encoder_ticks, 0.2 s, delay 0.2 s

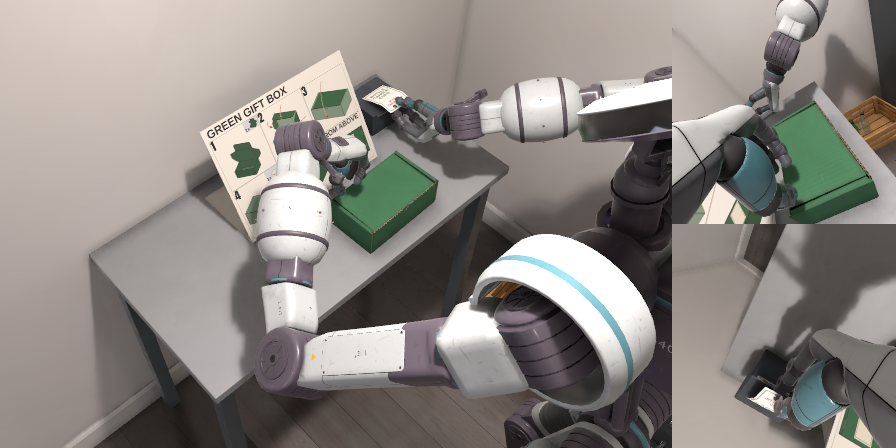R joints 56 56 -70 100 10 -44 -108, 787 -338 902, 100 1 0, 0 0 -100, 0, tips 22 49 152, 31 63 154, 6 65 154. L joints 56 25 -46 96 72 -76 -37, 654 -23 951, 1 -5 -100, -11 99 -5, 26, tips 21 -35 154, 30 -81 155, 6 -81 154. Torso joints 544. Camera -141 754 2224, 45 -42 -79, -68 -74 0
2685,2681,1248,3189,2161,1542,817,0,22,49,152,31,63,154,6,65,154,2681,2337,1530,3135,2867,1181,1628,26,21,-35,154,30,-81,155,6,-81,154,544

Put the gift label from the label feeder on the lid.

2714,2730,1238,3354,2256,1407,792,0,25,72,143,29,47,147,6,58,150,2681,2337,1530,3135,2866,1181,1628,26,21,-35,154,30,-81,155,6,-82,154,544
